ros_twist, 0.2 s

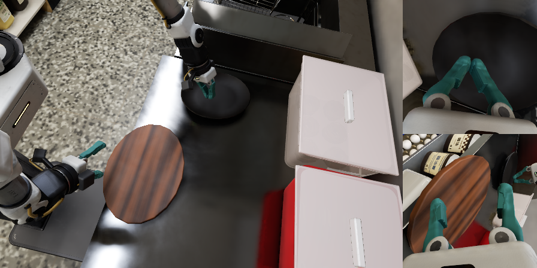R 274 78 895, 26 73 -63, 2 64 76, 72. L 506 374 870, 45 -22 -87, -77 39 -50, 0. Camera 519 -92 1514, -1 45 -89, 97 21 9

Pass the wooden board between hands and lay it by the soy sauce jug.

right_twist: {linear: {x: -0.050, y: -0.019, z: -0.021}, angular: {x: 0.58, y: 0.32, z: -0.04}}
right_gripper: {position: 0.072}
left_twist: {linear: {x: 0.004, y: 0.002, z: -0.109}, angular: {x: 0.00, y: 0.00, z: 0.00}}
left_gripper: {position: 0.000}
